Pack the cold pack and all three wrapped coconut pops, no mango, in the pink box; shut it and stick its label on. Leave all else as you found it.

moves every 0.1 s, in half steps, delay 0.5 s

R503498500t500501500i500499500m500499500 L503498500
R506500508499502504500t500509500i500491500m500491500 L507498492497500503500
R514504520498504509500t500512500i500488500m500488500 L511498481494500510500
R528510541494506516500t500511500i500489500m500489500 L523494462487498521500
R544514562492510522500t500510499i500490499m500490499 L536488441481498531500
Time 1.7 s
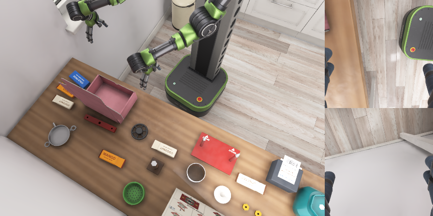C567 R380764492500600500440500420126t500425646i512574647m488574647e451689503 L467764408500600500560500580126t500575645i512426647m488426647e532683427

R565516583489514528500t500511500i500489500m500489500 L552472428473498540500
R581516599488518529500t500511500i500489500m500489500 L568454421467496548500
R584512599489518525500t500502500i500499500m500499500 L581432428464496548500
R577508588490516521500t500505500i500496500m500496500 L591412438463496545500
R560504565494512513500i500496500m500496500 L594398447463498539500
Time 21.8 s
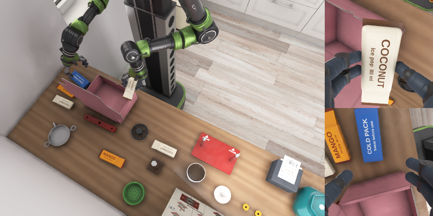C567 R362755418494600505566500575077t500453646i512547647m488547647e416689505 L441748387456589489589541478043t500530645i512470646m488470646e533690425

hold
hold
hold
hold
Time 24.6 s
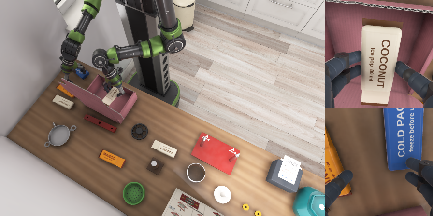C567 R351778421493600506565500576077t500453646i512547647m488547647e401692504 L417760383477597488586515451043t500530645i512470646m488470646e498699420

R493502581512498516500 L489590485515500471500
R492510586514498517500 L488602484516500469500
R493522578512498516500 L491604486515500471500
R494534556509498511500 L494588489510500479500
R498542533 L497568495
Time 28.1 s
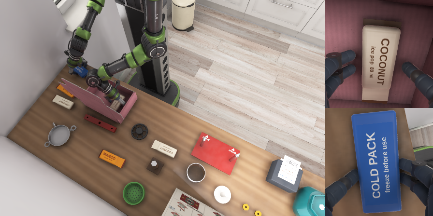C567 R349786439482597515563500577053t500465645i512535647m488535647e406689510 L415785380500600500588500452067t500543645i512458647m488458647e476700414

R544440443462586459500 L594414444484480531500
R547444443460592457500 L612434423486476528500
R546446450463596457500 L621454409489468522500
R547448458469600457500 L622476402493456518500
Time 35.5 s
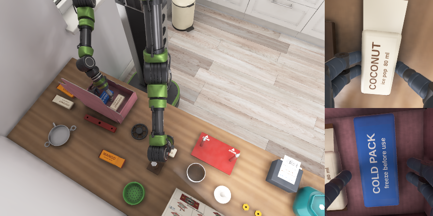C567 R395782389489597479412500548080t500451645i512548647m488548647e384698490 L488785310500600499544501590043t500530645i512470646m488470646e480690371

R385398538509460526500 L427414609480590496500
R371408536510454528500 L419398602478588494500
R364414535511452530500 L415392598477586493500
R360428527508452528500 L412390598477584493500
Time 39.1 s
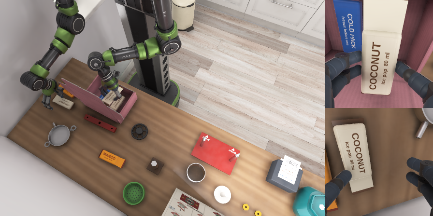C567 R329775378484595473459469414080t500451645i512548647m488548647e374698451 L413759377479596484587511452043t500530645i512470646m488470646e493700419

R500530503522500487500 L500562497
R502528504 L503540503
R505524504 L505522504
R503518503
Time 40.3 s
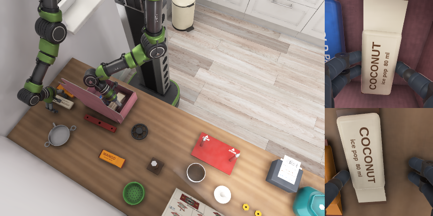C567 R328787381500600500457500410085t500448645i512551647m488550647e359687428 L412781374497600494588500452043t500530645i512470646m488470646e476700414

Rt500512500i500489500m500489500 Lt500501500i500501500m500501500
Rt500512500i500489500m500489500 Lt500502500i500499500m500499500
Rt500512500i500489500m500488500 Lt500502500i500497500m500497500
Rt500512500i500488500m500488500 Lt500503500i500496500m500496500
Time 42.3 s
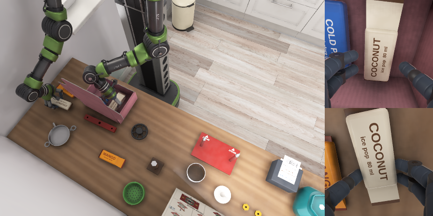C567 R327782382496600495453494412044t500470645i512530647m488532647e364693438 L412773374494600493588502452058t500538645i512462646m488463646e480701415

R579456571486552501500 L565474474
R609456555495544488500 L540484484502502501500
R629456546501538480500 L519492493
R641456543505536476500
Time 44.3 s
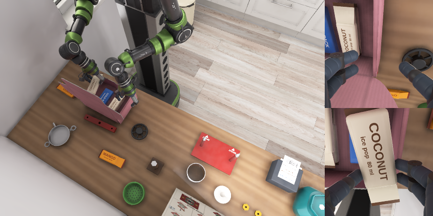C567 R391758399493600495407495536044t500470645i512530647m488532647e387697494 L436755368478597488585513449058t500538645i512462646m488463646e505696431

hold
hold
hold
R498510499
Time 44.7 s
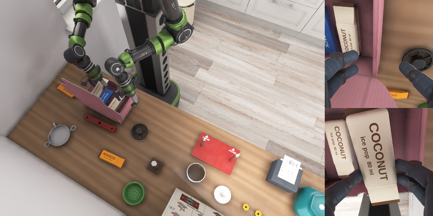C567 R397759393496600494412500548044t500470645i512530647m488532647e385698491 L436755368478597488585513449058t500538645i512462646m488463646e505696431

R497526495
R494550489
R492570485
R490582484
R492584488
R495572490
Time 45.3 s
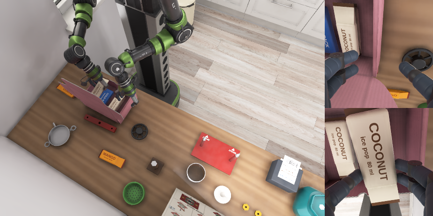C567 R397759393497600494412500548044t500470645i512530647m488532647e385698491 L436755368478597488585513449058t500538645i512462646m488463646e505696431

R497558497
R500538500
R502524501i500492497
hold
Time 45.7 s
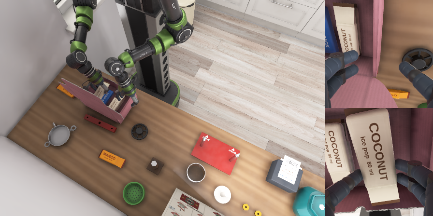C567 R396768391497600494412500548044t500470645i512530647m488532647e385699488 L436755368478597488585513449058t500538645i512462646m488463646e505696431

hold
hold
hold
Rt500508499i500494499m500492499
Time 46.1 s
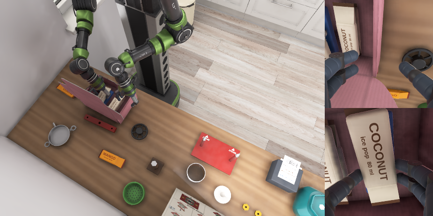C567 R395779390497600494412500548044t500470645i512530647m488532647e385699484 L436755368478597488585513449058t500538645i512462646m488463646e505696431

Rt500503500i500498500m500497500
Rt500499500i500501500m500501500
Rt500498500i500502500m500502500
Rt500497500i500503500m500503500
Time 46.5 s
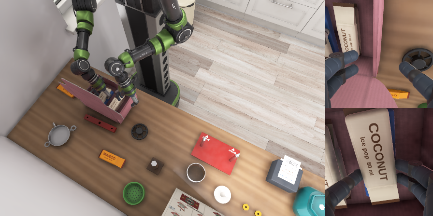C567 R395780389497600494412500548044t500470645i512529646m488531647e385699484 L436755368478597488585513449058t500538645i512462646m488463646e505696431

R499500502t500496500i500504500m500504500
Rt500494500i500506500m500505500
hold
Rm500502500
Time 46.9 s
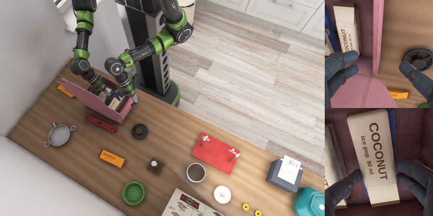C567 R395780389497600494412500548046t500468645i512531646m488533647e385699484 L436755368478597488585513449058t500538645i512462646m488463646e505696431

hold
R502498501
R502490501
R502478501
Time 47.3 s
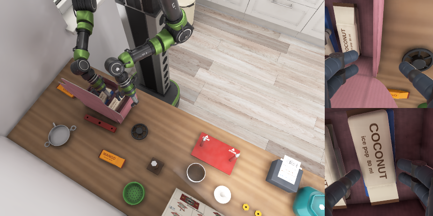C567 R395780390497600494412500548056t500463645i512535646m488537647e385699484 L436755368478597488585513449058t500538645i512462646m488463646e505696431

R502454507
R502432513500498500500
R499408523497496497500
R491392537492494493500
R478386555485488490500
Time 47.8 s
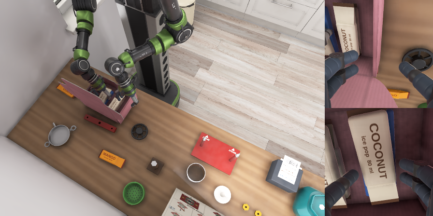C567 R395780389496600493412500548059t500461645i512537646m488538647e385699484 L436755368478597488585513449058t500538645i512462646m488463646e505696431

R467386572479484487500
R457398580476480485500
R456410575476480485500
R463432561479484487500
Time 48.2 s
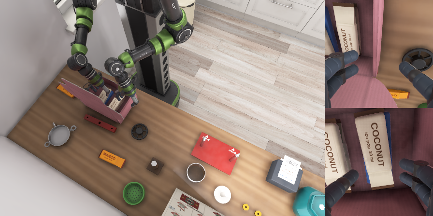C567 R395769391497600493412501547059t500461645i512537646m488538647e385699488 L436755368478597488585513449058t500538645i512462646m488463646e505696431

R472450545484488491500
R483472525491492495500
R491486513
hold
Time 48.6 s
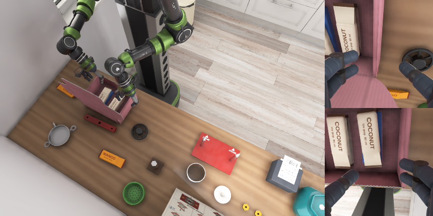C567 R390752402505598482409512539059t500461645i512537646m488538647e391695500 L436755368478597488585513449058t500538645i512462646m488463646e505696431

hold
hold
hold
hold
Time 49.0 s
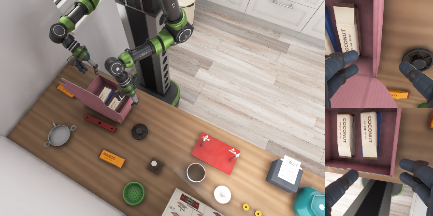C567 R386744408511596474407520531059t500461645i512537646m488538647e402692505 L436755368478597488585513449058t500538645i512462646m488463646e505696431

hold
R500500500
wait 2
R500500500 B497500500
B486501500
B472502500
B457503500
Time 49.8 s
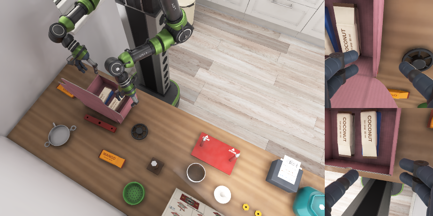C567 R386744409512596474407520531059t500461645i512537646m488538647e403692505 L436755368478597488585513449058t500538645i512462646m488463646e505696431

B447504500
B440504501
B438504501
B441504500
B450504500
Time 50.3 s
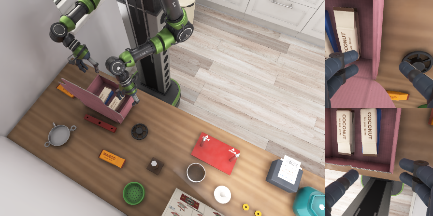C567 R388744411512596475407520531059t500461645i512537646m488538647e406692509 L438755371479597489585513449058t500538645i512462646m488463646e508696436

B462503500
B476502500
B489501500
hold
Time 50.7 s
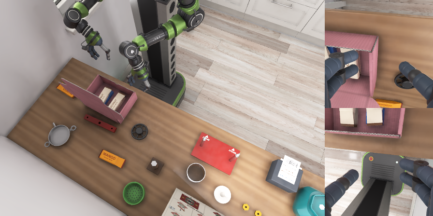C567 R402744433512596474407520531059t500461645i512537646m488538647e419691529 L452755392478597488585513449058t500538645i512462646m488463646e521696455

hold
hold
hold
hold
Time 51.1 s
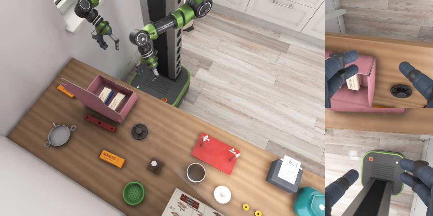C567 R411744447512596474407520531059t500461645i512537646m488538647e428692542 L462755406478597488585513449058t500538645i512462646m488463646e530696469

hold
hold
hold
hold
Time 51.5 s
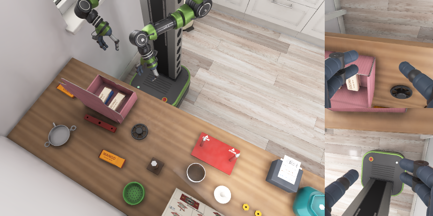C567 R411744446512596475407520531059t500461645i512537646m488538647e428692542 L461755405478597488585513449058t500538645i512462646m488463646e530696469

R489496488496498505500 L488490492500494506500
R476492476490494512500 L476478485501486514500
R453486454482490524500 L453458472499472528500
R431482433473486535500 L433440461499460541500
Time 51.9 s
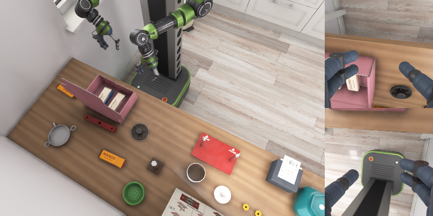C567 R411744447512596474407520531059t500461645i512537646m488538647e428692543 L462755406478597488585513449058t500538645i512462646m488463646e530696470

R410478411463482545500 L412422445499448552500
R396478400457476553500 L401412438501440559500
R389480390450472557500 L392404433502436565500
R384484389445470558500 L389402433500436567500
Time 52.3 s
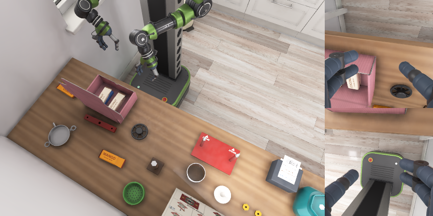C567 R410743445510596473406518530059t500461645i512537646m488538647e428692542 L460754405476596488586515451058t500538645i512462646m488463646e529696469

R382488389440470557500 L389402433500434567500
R382488392439470555500 L388402434500434567500
R382488395438472553500 L386402436499434568500
R387486402441474547500 L386402436499434568500
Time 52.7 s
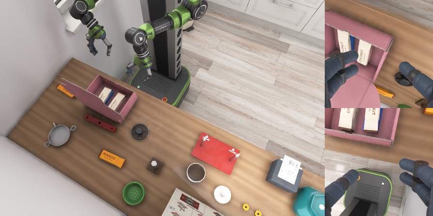C567 R397741433494590457402502519059t500461645i512537646m488538647e425695536 L448743398457588479589537473058t500538645i512462646m488463646e523698467

R402486418449478540500 L392408438500438564500
R420486436460484531500 L403416445500444558500
R448490460473490522500 L423432457501456548500
R473492479484494512500 L444450470501468535500
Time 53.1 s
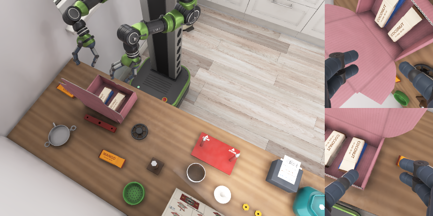C567 R378738415478568430403476507059t500461645i512537646m488538647e422698526 L430728387440569461575567503058t500538645i512462646m488463646e515700461

R491496492 L469470484500480521500
L487484494
hold
hold
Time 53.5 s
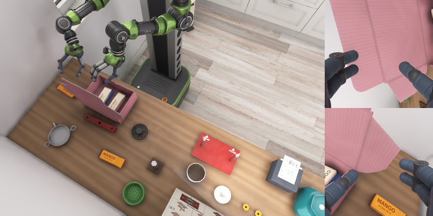C567 R362736400476540411410456504059t500461645i512537646m488538647e416700515 L412713376437548439543587523059t500538645i512462646m488463646e506701453

R502498501
hold
hold
hold
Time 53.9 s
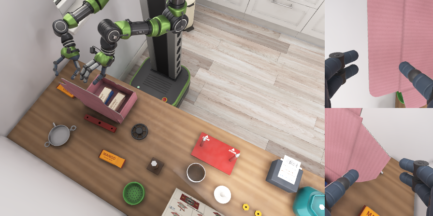C567 R358735397477532408413451505059t500461645i512537646m488538647e414700512 L404706372440538430525592529059t500538645i512462646m488463646e501700450

R503496503
hold
hold
R503498503
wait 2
L495500488t500495500i500505500m500505500
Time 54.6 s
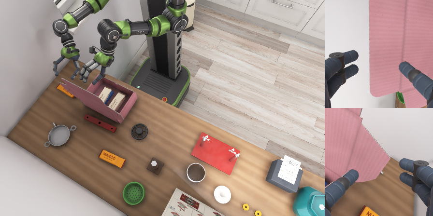C567 R358735397476532408413451505059t500461645i512537646m488538647e414700512 L404706372440538430525593529059t500538645i512462646m488463646e501700450

L488500474
L482502460i500505500m500505500
L478504455504500498500t500495500i500505500m500505500
L480510459508500494500i500505500m500505500
L483516464512500489500t500496500i500505500m500505500
L488524477515500486500t500496500i500505500m500505500
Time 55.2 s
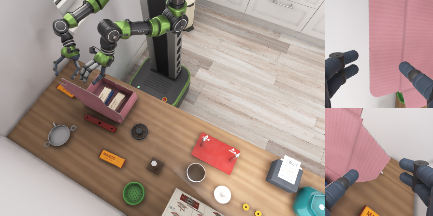C567 R358734397476532408413451505059t500461645i512537646m488538647e414700513 L404706371440538430525593529057t500538645i512463646m488463646e501700450

L492528485516500488500t500496500i500505500m500505500
L497526495t500496500i500505500m500505500
L502518501507500495500t500496500i500505500m500505500
L503506505500500500500t500496500i500505500m500505500
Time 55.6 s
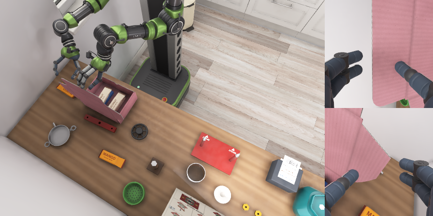C567 R358734397476532408413451505059t500461645i512537646m488538647e414700513 L401707365440539430526592530045t500532645i512469647m488469647e495700446

L505500510495500503500t500496500i500505500m500505500
L508498512491500508500t500496500i500501500m500505500
L508498515488500511500t500496500i500499500m500505500
L510500516484500512500t500495500i500499500m500505500
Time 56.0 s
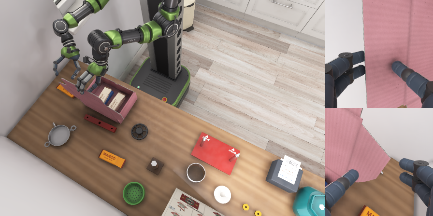C567 R358734397476532408413451505059t500461645i512537646m488538647e415700513 L399712361443549434532587537035t500527645i512475646m488475646e490698441

L510500519483500514500t500495500m500505500
L511502520483500514500t500495500m500499500
L512502523483500514500t500494500m500499500
L510504522483502514500t500493499
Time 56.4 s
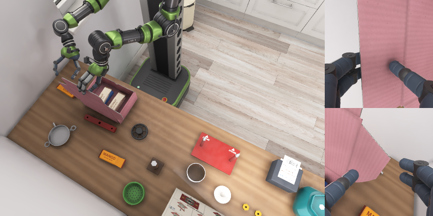C567 R358734397476532408413451505059t500461645i512537646m488538647e415700513 L399713362443547433531588536026t500523645i512478647m488481646e491699442

L510504522484502515500t500493499
L513506522487500512500t500492499
L511506520489500509500m500502499
L510504516t500497499i500503499
